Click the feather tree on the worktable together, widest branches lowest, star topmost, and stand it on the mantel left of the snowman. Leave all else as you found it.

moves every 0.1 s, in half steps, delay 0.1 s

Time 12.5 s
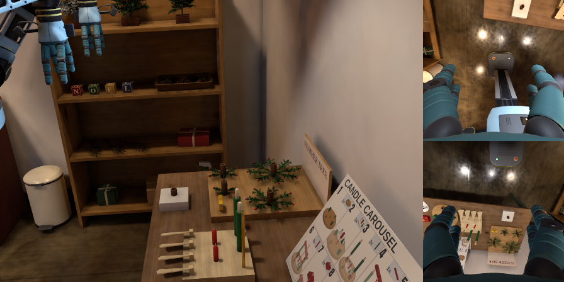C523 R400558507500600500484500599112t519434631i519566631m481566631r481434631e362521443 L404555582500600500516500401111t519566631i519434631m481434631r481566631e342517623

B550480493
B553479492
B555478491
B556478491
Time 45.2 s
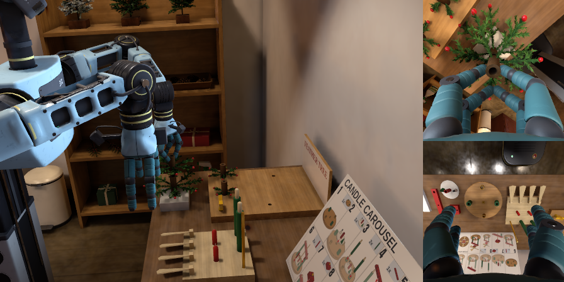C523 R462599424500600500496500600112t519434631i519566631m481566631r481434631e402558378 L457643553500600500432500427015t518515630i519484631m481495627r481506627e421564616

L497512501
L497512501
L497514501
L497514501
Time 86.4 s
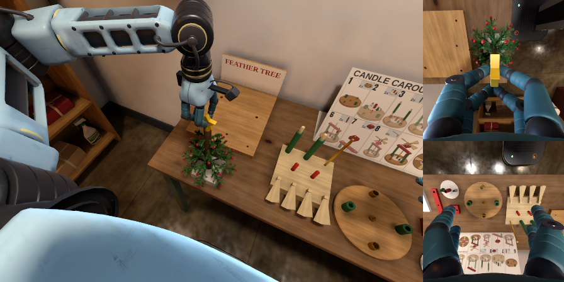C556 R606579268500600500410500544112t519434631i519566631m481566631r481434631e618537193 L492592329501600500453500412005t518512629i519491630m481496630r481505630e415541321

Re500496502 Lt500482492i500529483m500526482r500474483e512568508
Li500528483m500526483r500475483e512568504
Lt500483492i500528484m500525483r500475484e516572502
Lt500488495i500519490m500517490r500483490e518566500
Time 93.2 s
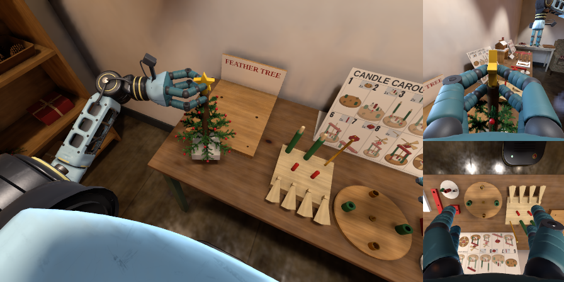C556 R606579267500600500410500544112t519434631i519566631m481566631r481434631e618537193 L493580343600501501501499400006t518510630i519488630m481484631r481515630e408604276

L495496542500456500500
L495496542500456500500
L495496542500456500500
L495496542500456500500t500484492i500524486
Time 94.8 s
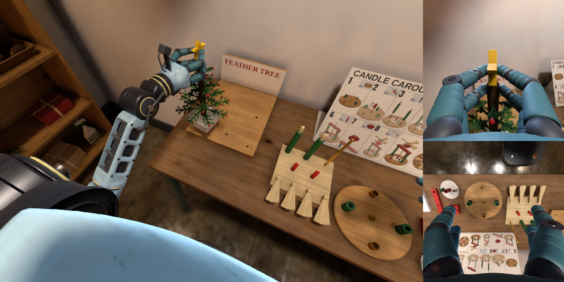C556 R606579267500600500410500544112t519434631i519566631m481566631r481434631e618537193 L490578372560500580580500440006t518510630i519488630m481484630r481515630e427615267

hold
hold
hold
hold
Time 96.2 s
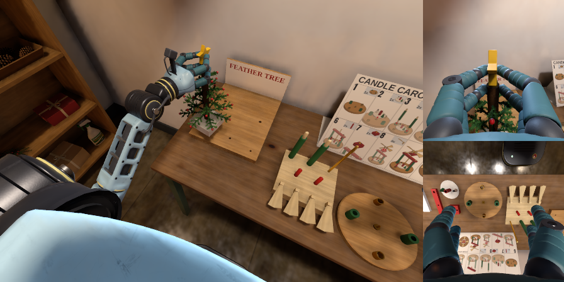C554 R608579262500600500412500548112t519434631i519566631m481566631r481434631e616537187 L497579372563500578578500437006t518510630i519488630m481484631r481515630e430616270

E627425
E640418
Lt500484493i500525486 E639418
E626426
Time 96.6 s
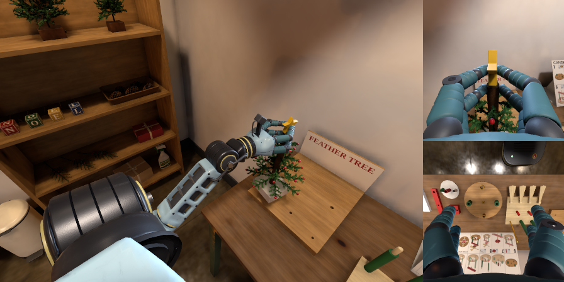C538 R610586202500600500445500584112t519434631i519566631m481566631r481434631e582544132 L564586352592500539539500408006t518510630i519488630m481484631r481515630e457622294

E600441
E565461
hold
hold
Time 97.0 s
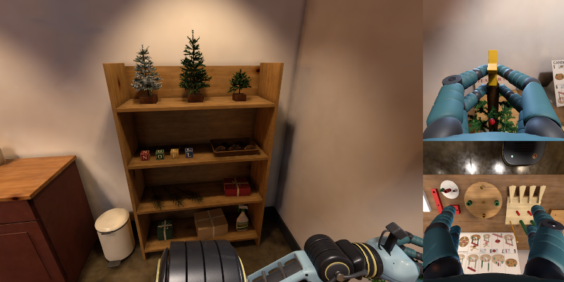C522 R587593152500600500489500599112t519434631i519566631m481566631r481434631e530551103 L614593307600500492492500400006t518510630i519488630m481484631r481515630e492629303

hold
hold
hold
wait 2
B499500501
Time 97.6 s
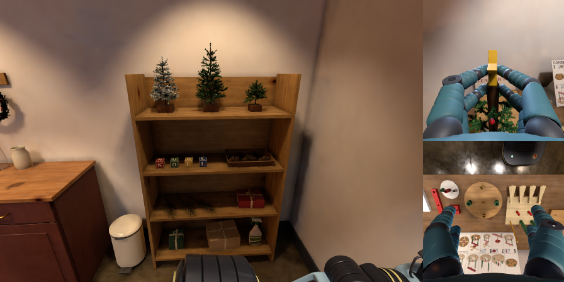C520 R583594148500600500494500600112t519434631i519566631m481566631r481434631e524551101 L618593301599500488488500401006t518510630i519488630m481484631r481515630e496630304

B496501502
B493502504
B490502506
B486502508
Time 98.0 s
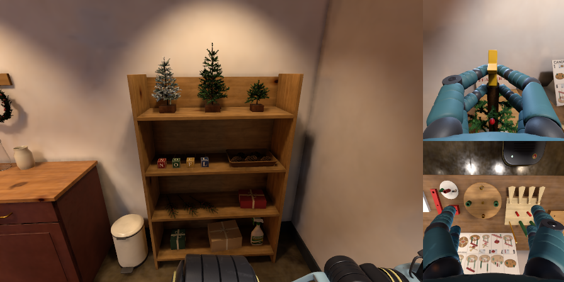C520 R583594148500600500494500600112t519434631i519566631m481566631r481434631e523552101 L617593301599500488488500401006t518510630i519488630m481484631r481515630e496630304

B483503510
B480504512
B477505514
B473506516
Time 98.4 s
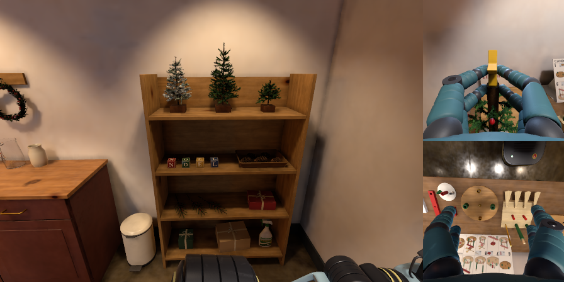C520 R583594148500600500494500600112t519434631i519566631m481566631r481434631e524552101 L618593301599500488488500401006t518510630i519488630m481484631r481515630e497630303

B470506517
B467506519
B465507521
B462507523
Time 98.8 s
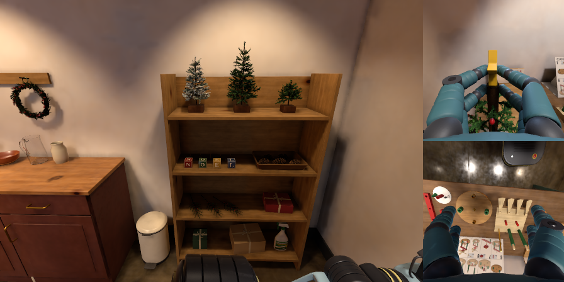C520 R583594148500600500494500600112t519434631i519566631m481566631r481434631e524552100 L617593301599500488488500401006t518510630i519488630m481484631r481515630e498630303

Lt500485493i501526485r501476489 B459508524
B455508526
B453509528
B450509529
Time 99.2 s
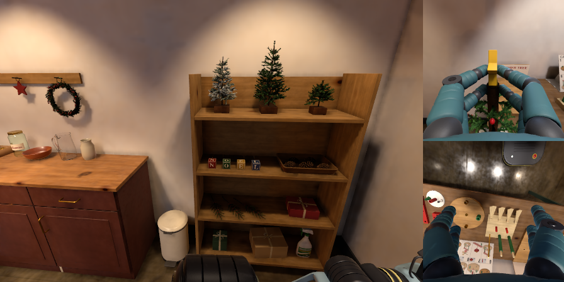C520 R583594148500600500494500600112t519434631i519566631m481566631r481434631e524552100 L617593301599500488488500401006t518510630i519488630m481484631r481515630e499630303

B448510530
B446510532
B444510534
B441510535
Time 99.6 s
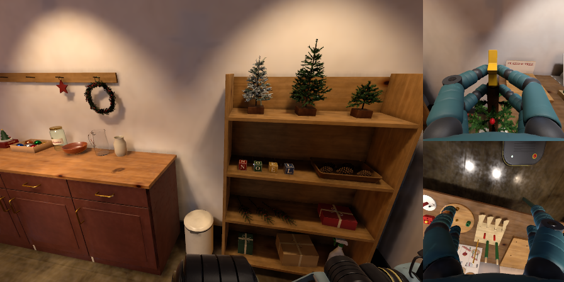C520 R583594148500600500494500600112t519434631i519566631m481566631r481434631e525552100 L618593301599500488488500401006t518510630i519488630m481484631r481515630e500630303

B439511536
B437511537
B435511538
B434512539
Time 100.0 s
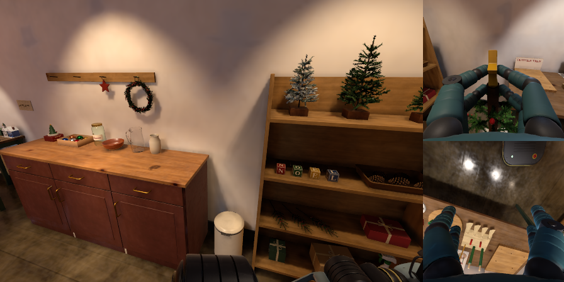C520 R583594148500600500494500600112t519434631i519566631m481566631r481434631e525552100 L618593301599500488488500401006t518510630i519488630m481484631r481515630e500630303

B433512540
B431512540
B429512541
B428512542
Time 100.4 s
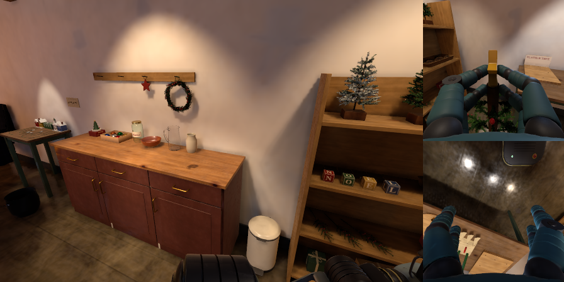C520 R583594148500600500494500600112t519434631i519566631m481566631r481434631e525551100 L618593301599500488488500401006t518510630i519488630m481484631r481515630e500630302

B427512543
B427513543
B426513544
B425513544
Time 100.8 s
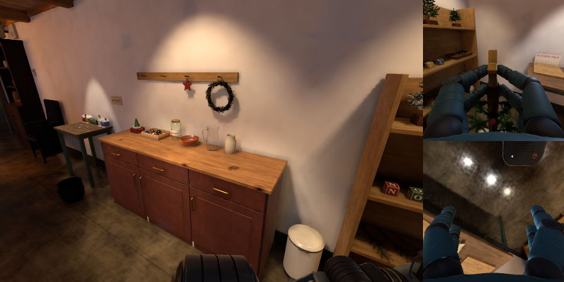C520 R583593148500600500494500600112t519434631i519566631m481566631r481434631e526552100 L618593301599500488488500401006t518510630i519488630m481484631r481515631e501630303

B425513544
B425513544
B424512545
B424513545
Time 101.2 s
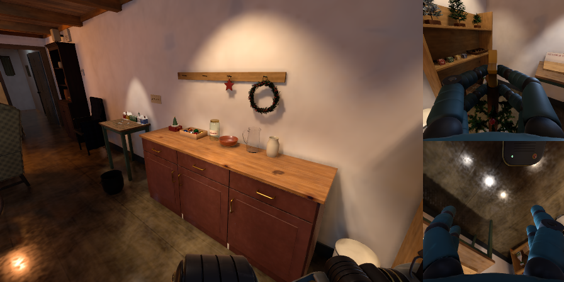C520 R583593148500600500494500600112t519434631i519566631m481566631r481434631e526551099 L618593301599500488488500401006t518510630i519488630m481484631r481515631e501630302

B425513544
B425513544
B425512544
B426513543
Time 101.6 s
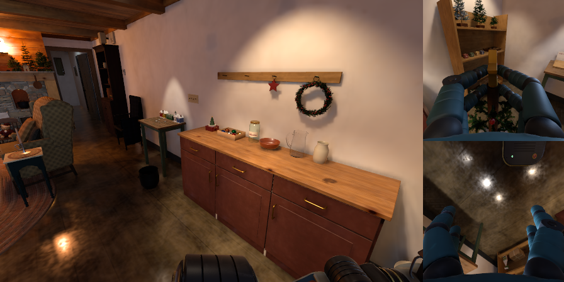C520 R583593148500600500494500600112t519434631i519566631m481566631r481434631e526551099 L618593301599500488488500401006t518510630i519488630m481484631r481515631e501630302

B427513542
B428512542
B429512542
B430512542
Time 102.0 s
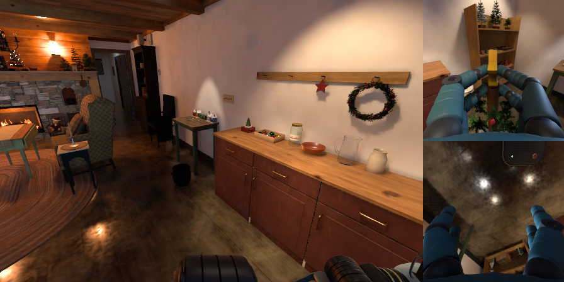C520 R583593148500600500494500600112t519434631i519566631m481566631r481434631e526551100 L618593301599500488488500401006t518510630i519488630m481484631r481515631e501630302

B431512541
B433512539
B435512538
B437511537
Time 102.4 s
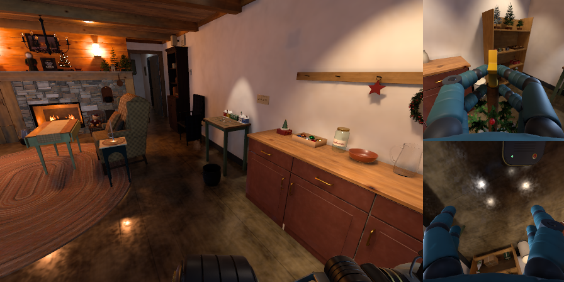C520 R583593148500600500494500600112t519434631i519566631m481566631r481434631e526551100 L618593301599500488488500401006t518510630i519488630m481484631r481515631e501630303

B438510537
B440510535
B442511534
B445510533
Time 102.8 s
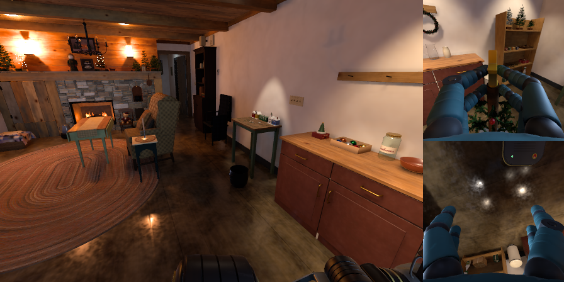C520 R583594148500600500494500600112t519434631i519566631m481566631r481434631e526551100 L618593301599500488488500401006t518510630i519488630m481484631r481515631e500630303

B447510531
B449509530
B452509528
B455508527
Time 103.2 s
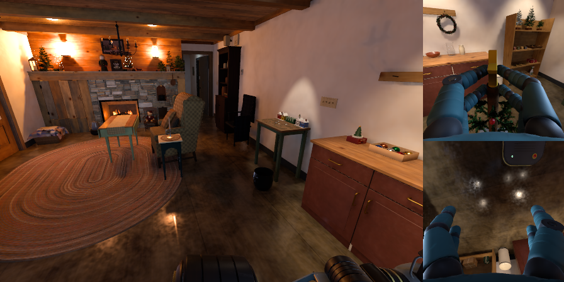C520 R583593148500600500494500600112t519434631i519566631m481566631r481434631e525551100 L618593301599500488488500401006t518510630i519488630m481484631r481515631e500630303

B457508525
B460508524
B463507522
B466507520
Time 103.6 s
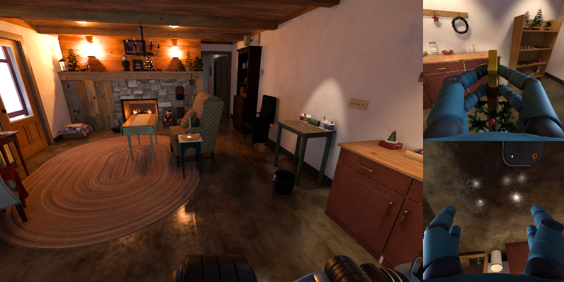C520 R583594148500600500494500600112t519434631i519566631m481566631r481434631e525551101 L618593301599500488488500401006t518510630i519488630m481484631r481515631e499630303

B469506518
B472506517
B475505515
B478504513
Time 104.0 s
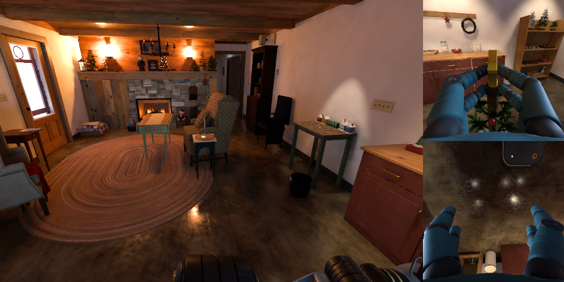C520 R583594148500600500494500600112t519434631i519566631m481566631r481434631e525551101 L618593301599500488488500401006t518510630i519488630m481484631r481515631e498630303

B481503511
Lt500485494i501526484m501526487r501476488 B485503509
B488503507
B491502505
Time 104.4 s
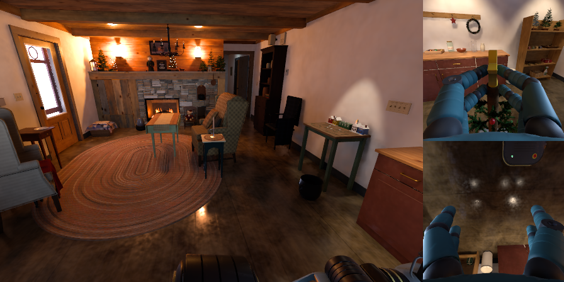C520 R584594148500600500494500600112t519434631i519566631m481566631r481434631e525551101 L618593301599500488488500401006t518510631i519488630m481484630r481515631e497630303

B495501503
hold
hold
hold
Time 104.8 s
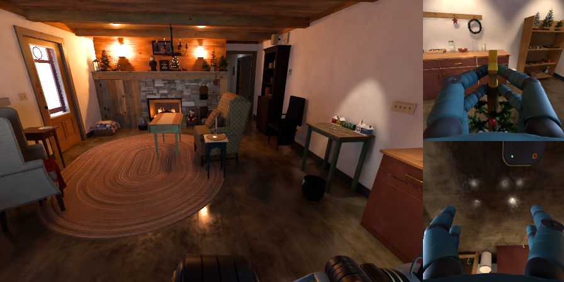C520 R583594148500600500494500600112t519434631i519566631m481566631r481434631e525551101 L618593301599500488488500401006t518510631i519488630m481484630r481515631e496630303

hold
hold
hold
hold
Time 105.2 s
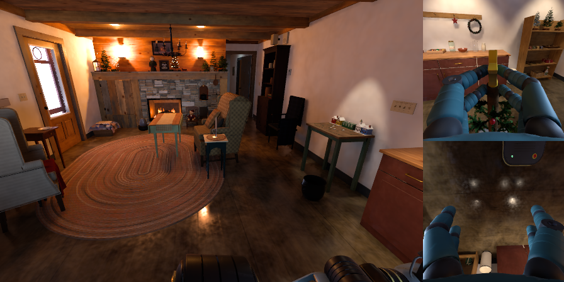C520 R583594148500600500494500600112t519434631i519566631m481566631r481434631e524552101 L618593301599500488488500401006t518510631i519488630m481484630r481515631e496630304

hold
hold
hold
hold
hold
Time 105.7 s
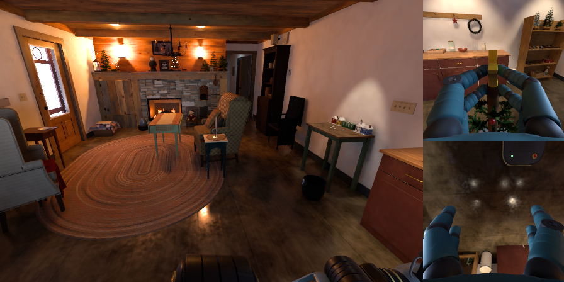C520 R583594148500600500494500600112t519434631i519566631m481566631r481434631e524551101 L618593301599500488488500401006t518510631i519488630m481484630r481515631e496630304

B499502500
B498504500
B497507500
B495511500
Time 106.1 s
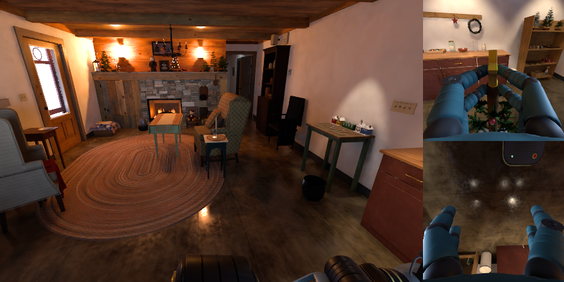C520 R583594148500600500494500600112t519434631i519566631m481566631r481434631e524552101 L618593301599500488488500401006t518510631i519488630m481484630r481515631e496630304

B493514500
B492517501
B491520501
B489523501
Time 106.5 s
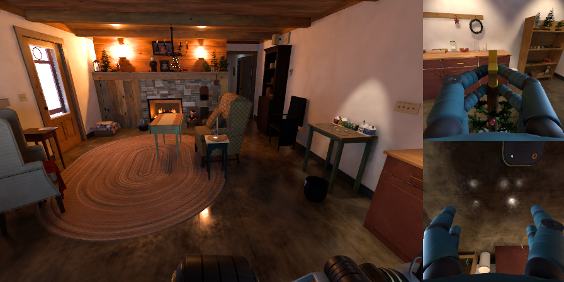C520 R583594148500600500494500600112t519434631i519566631m481566631r481434631e524552100 L618593301599500488488500401006t518510631i519488630m481484630r481515631e496630303

B488525500
B487528501
B485531501
B483534501
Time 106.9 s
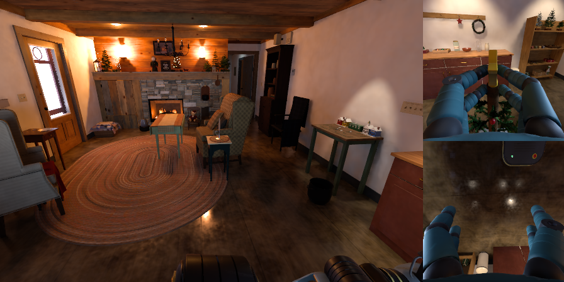C520 R583594148500600500494500600112t519434631i519566631m481566631r481434631e524552100 L618593301599500488488500401006t518510631i519488630m481484630r481515631e497630302

B482537501
B482540501
B481542501
B479544501
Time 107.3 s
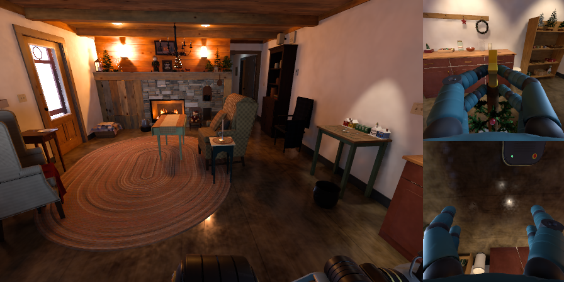C520 R583594148500600500494500600112t519434631i519566631m481566631r481434631e525552099 L618593301599500488488500401006t518510631i519488630m481484630r481515631e497630302

B477546501
B477549501
B476551501
B475553501
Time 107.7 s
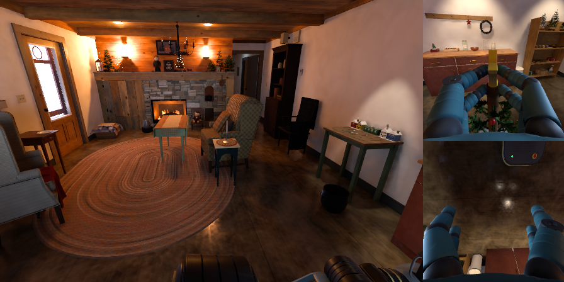C520 R583594148500600500494500600112t519434631i519566631m481566631r481434631e525552099 L618593301599500488488500401006t518510631i519488630m481484630r481515631e497630301

B474555502
B473557502
B472559501
B471560501
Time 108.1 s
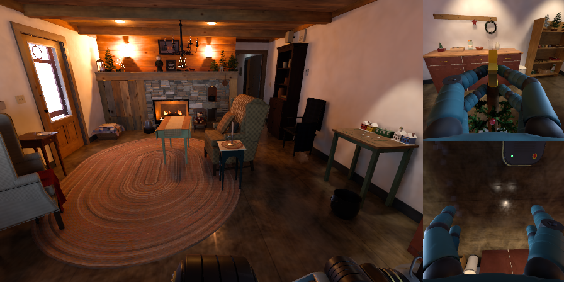C520 R583594148500600500494500600112t519434631i519566631m481566631r481434631e525551098 L618593301599500488488500401006t518510631i519488630m481484630r481515631e497630301

B471561502
B470563502
B469565501
B469565501
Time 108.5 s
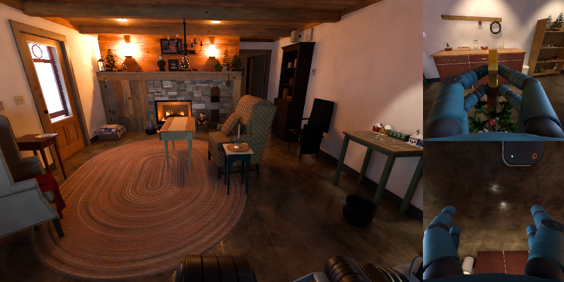C520 R583594148500600500494500600112t519434631i519566631m481566631r481434631e526552098 L618593301599500488488500401006t518510631i519488630m481484630r481515631e498630300

B469566502
B468567502
B467568502
B467568502
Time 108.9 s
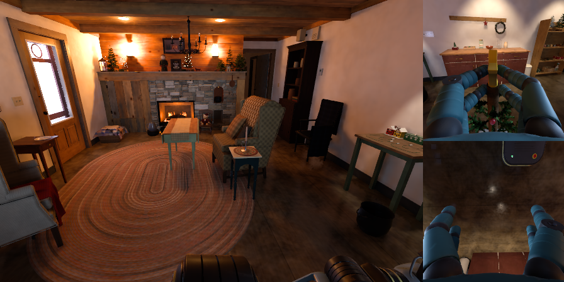C520 R583594148500600500494500600112t519434631i519566631m481566631r481434631e526551098 L618593301599500488488500401006t518510631i519488630m481484630r481515631e498630300

B468569502
B468569501
B467569501
B467569502
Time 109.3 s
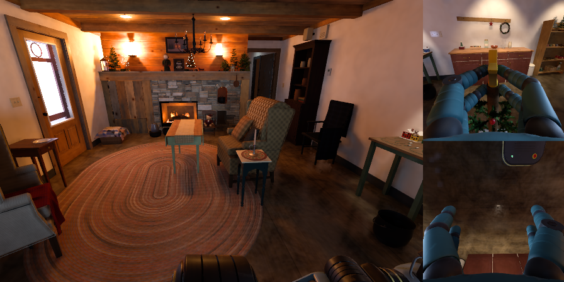C520 R583594148500600500494500600112t519434631i519566631m481566631r481434631e526551097 L618593301599500488488500401006t518510631i519488630m481484630r481515631e498630300

B467569502
B467569502
B467568502
B468568502
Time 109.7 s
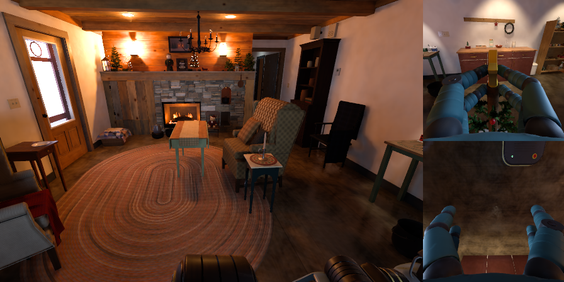C520 R583594148500600500494500600112t519434631i519566631m481566631r481434631e526551098 L618593301599500488488500401006t518510631i519488630m481484630r481515631e498630300

B469567501
B469566501
B469565502
B469564502
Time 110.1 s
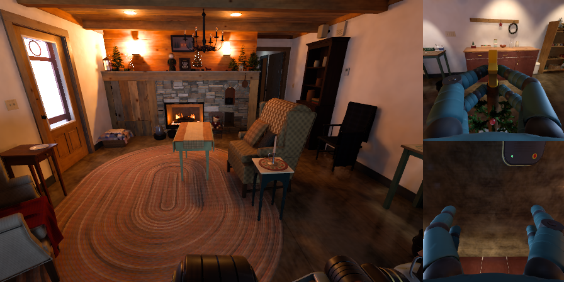C520 R583594148500600500494500600112t519434631i519566631m481566631r481434631e526551098 L618593301599500488488500401006t518510631i519488630m481484630r481515631e498630300

B470563501
B471561501
B471560502
B472558502
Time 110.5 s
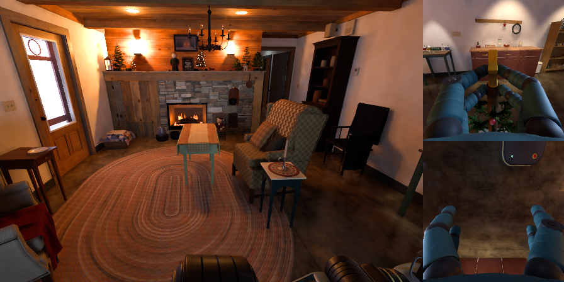C520 R583593148500600500494500600112t519434631i519566631m481566631r481434631e526551098 L618593301599500488488500401006t518510631i519488630m481484630r481515631e498630300

Lt500484492i501526484m501526487r501476488 B473557501
Li501526484m501526487r501476488 B474555501
Li501526484m501526487r501476488 B475553501
Lt500485493i501526484m501526487r501476488 B476551501
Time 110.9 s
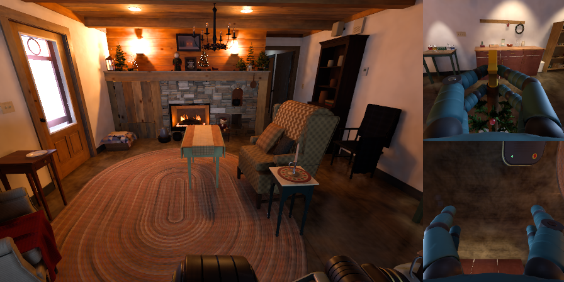C520 R583593148500600500494500600112t519434631i519566631m481566631r481434631e526551098 L618593301599500488488500401005t518510631i519488630m481484630r481515631e498630301

Li501526484m501526487r501476488 B477549501
Li501526484m501526487r501476488 B478546502
Li501526484m501526487r501476488 B479544502
Li501526484m501526487r501476488 B480541501
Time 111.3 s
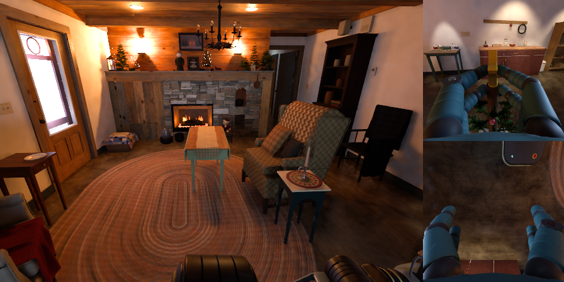C520 R583593148500600500494500600112t519434631i519566631m481566631r481434631e525551098 L618593301599500488488500401005t518510631i519488630m481484630r481515631e497630301

Li501526484m501526487r501476488 B482539500
Li501526484m501526487r501476488 B483536501
Li501526484m501526487r501476488 B484534501
Li501526484m501526487r501476488 B485531501
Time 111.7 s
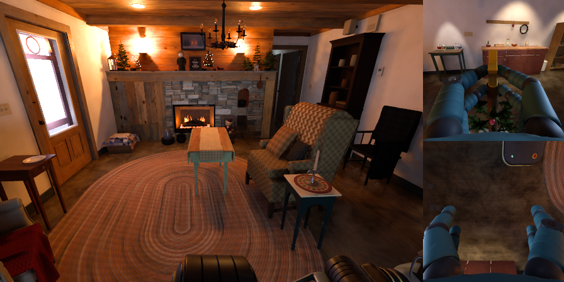C520 R583593148500600500494500600112t519434631i519566631m481566631r481434631e525551099 L618593301599500488488500401005t518510631i519488630m481484630r481515631e497630302

Li501526484m501526487r501476488 B487528501
Li501526484m501526487r501476488 B488525501
Li501526484m501526487r501476488 B489523500
Li501526484m501526487r501476488 B491520500
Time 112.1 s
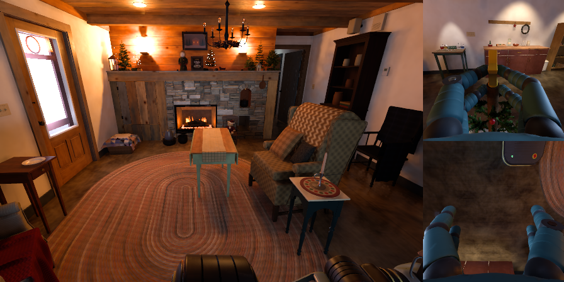C520 R583593148500600500494500600112t519434631i519566631m481566631r481434631e525551100 L618593301599500488488500401005t518510631i519488630m481484630r481515631e497630302

Li501526484m501526487r501476488 B492516500
Li501526484m501526487r501476488 B494513500
Li501526484m501526487r501476488 B495510500
Li501526484m501526487r501476488 B497507501
